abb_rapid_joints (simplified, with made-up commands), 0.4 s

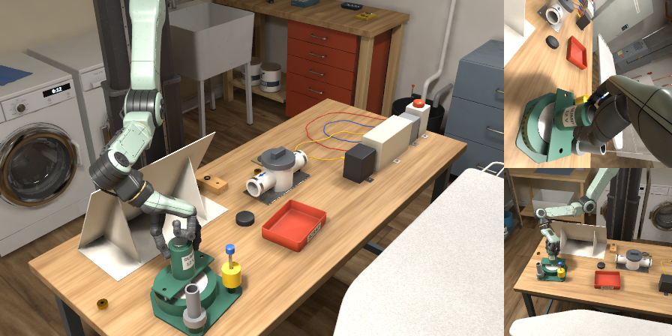R joints 33 30 70 42 -99 -116, 637 -199 1007, 33 -4 -94, 11 99 0, 32, tips 25 21 149, 24 91 150, 8 54 76, -14 51 67. Torso joints 832. Base. Camera 1539 -531 1819, -73 43 -53, 51 86 -1
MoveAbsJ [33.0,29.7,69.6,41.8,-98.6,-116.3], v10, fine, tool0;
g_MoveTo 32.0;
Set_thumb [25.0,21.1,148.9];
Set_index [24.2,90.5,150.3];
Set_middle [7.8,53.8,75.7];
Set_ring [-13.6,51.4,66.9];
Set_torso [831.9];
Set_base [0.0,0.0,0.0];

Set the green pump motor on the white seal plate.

MoveAbsJ [33.1,29.5,68.8,42.0,-97.7,-118.4], v20, fine, tool0;
g_MoveTo 16.6;
Set_thumb [26.0,62.1,136.9];
Set_index [26.2,49.8,136.7];
Set_middle [7.7,53.8,75.6];
Set_ring [-13.6,51.4,66.8];
